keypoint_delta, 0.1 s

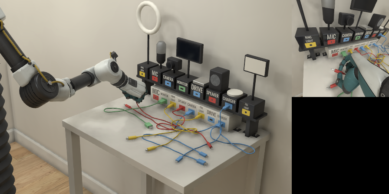R -33 770 1705, 0 89 46, 100 -1 1, 0, tips 17 34 107, 21 53 108, 7 45 63, -10 42 56, -22 41 51. Base. Camera 809, 0 41 91, 100 -1 0

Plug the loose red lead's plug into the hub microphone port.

R497501498514498504514499498t502504497i499493496m500500500r500501499l500500500 B500500500
